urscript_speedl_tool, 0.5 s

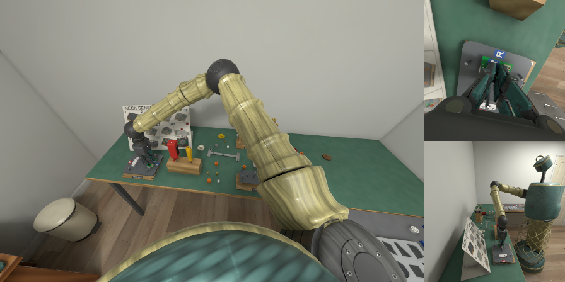R -372 662 527, 1 100 0, -13 0 -99, 9. Base. Head -24 44. Camera 725, 0 69 72, 100 0 0

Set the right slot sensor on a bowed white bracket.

speedl(in_tool([0.000, 0.000, 0.000, 0.00, 0.00, 0.00]), a=5)
rq_move(186)
set_base([0.000, 0.000, 0.000])
set_head([0.00, 0.00])
